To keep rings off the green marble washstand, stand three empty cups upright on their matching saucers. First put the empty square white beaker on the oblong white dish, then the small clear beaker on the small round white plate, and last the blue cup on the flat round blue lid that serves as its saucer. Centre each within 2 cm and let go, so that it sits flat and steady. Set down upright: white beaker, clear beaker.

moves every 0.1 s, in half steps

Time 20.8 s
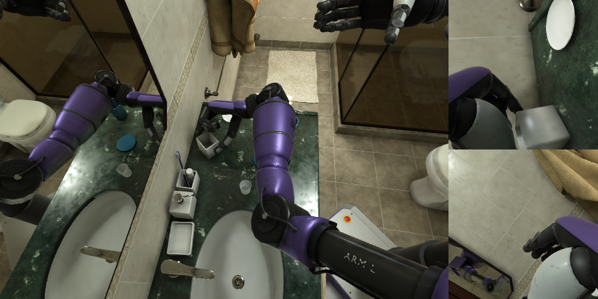C559 R580602404425500433433503575168t526482716i537682718m507683719r478684713l451681680e757667394 L467717389442561447568501427057t527476718i526362720m511424630r483430616l463432604e526649281

Lt500496500i500506500
L502496496t500496500i500506500
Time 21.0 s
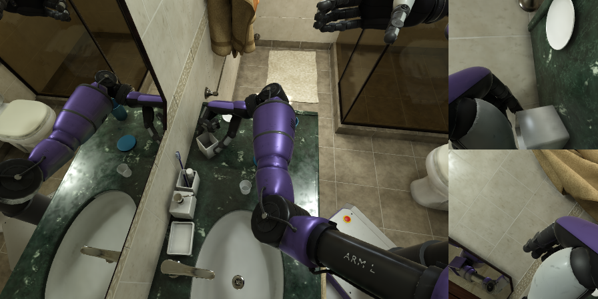C559 R580602404425500433433503575168t526482716i537682718m507683719r478684713l451681680e757667394 L467717389442561447568501427053t527474718i526366720m511424630r483430616l463432604e526649281

Lt500496500i500506500
L502496496t500496500i500501500
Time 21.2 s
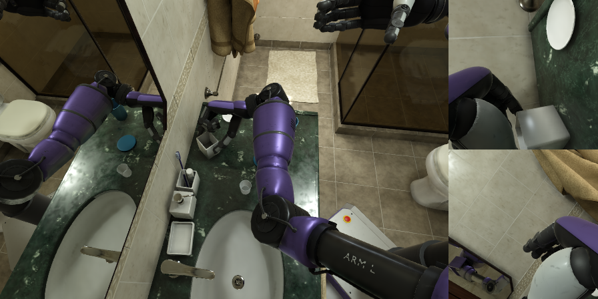C559 R580602404425500433433503575168t526482716i537682718m507683719r478684713l451681680e757667394 L467717389442561447568501426050t527472718i526367720m511424630r483430616l463432604e526649280

Lt500496500
Lt499500500i500502500
Lt500490499i501513498m500500498r500500498l500500498
L502486496t501479497i502524496m500501494r500500495l501499495
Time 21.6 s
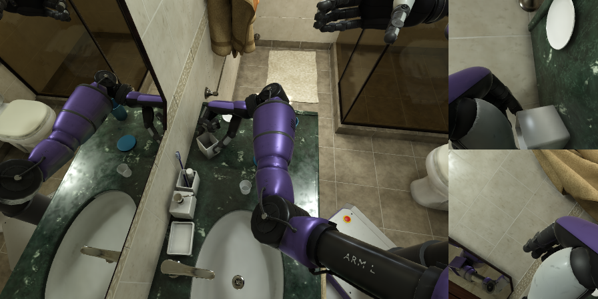C559 R580602404425500433433503575168t526482716i537682718m507683719r478684713l451681680e757667394 L467717389442561447568501427048t526470718i526368720m511424630r483430616l463432604e526649280

L504466495t502469494i503531493r500500495
L516446481500502500500m500500494r500500495l501499496e486486502
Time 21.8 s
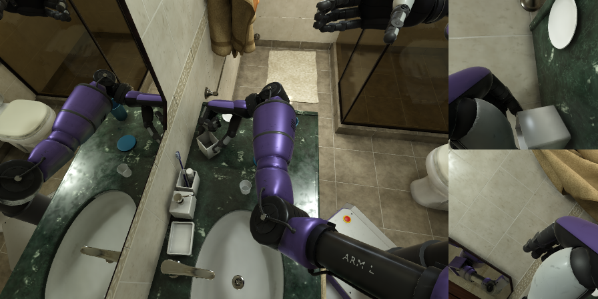C559 R580602405425500433433503575168t526482716i537682718m507683719r478684713l451681680e757667394 L467714388441561447568501426045t527469718i526371719m511425625r483430611l463431600e525649280

L535436459500510500500t501468494i503531493m501500494r500499495l501499496e472494471
L547440438499514502500i504532493m501500494r500499495l501499496e466504446
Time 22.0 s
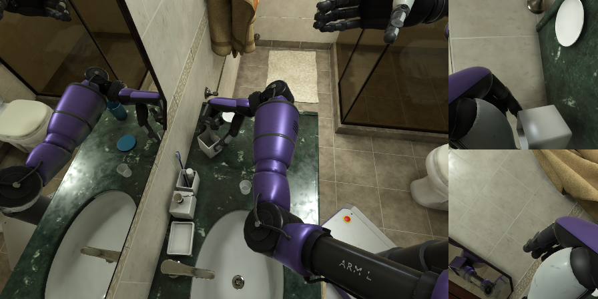C559 R580602405426500433433503574168t526482716i537682718m507683719r478684713l451681680e757667394 L470710386440562449566501425044t527468718i526371719m511425622r483430609l463430598e520649273

L551450420497516501500m500500495r500499495l501499496e468508436
L546462409494514499500m500500495r500499495l500499496e469506430
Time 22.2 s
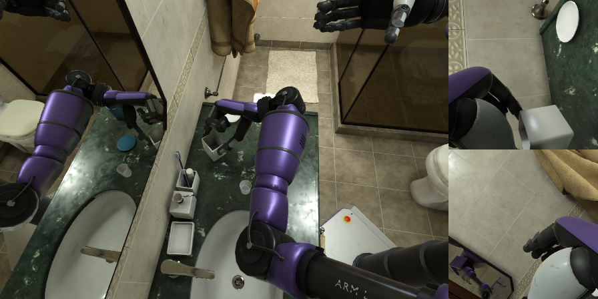C559 R580602404426500433433503574168t526481716i537682718m507683719r478684713l451681680e757667394 L477702377435562457557504418045t527468718i527371719m511425617r483429605l463429595e515650261

L532470400491514500500i503531493m500499495r499499495l500499496e467498425
L515476394491512500500e464490418
